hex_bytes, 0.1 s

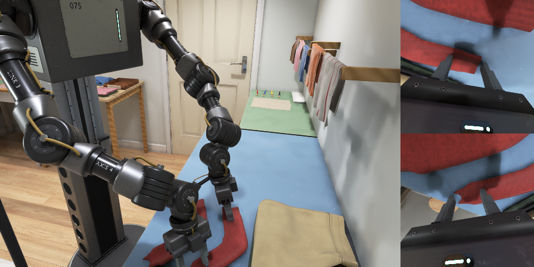R -12 592 452, 18 97 -18, 81 -4 59, 55. L 98 592 666, 26 97 -3, -3 4 100, 62. Base. Camera 1410, 0 42 91, 100 0 0

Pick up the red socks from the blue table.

7FA81880980080080093C7FE7E8803800800800906800800800
